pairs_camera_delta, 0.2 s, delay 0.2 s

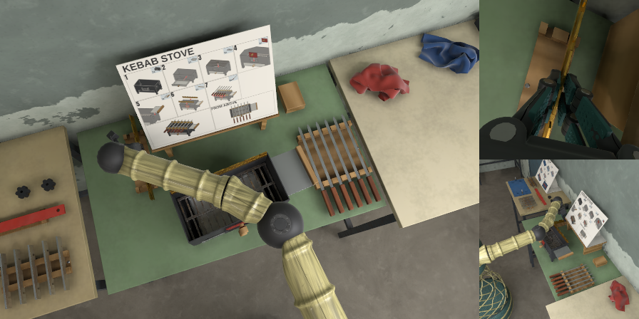R -337 -23 1215, 2 -8 100, 94 -33 -4, 9. Base. Camera 1221, 0 -29 -96

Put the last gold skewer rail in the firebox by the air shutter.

position x=+8 y=+11 z=-95 rotation rx=-0.6 ry=-2.4 rz=-7.7 grip=-9 | base forward=+0 left=+0 turn_left=+0.0
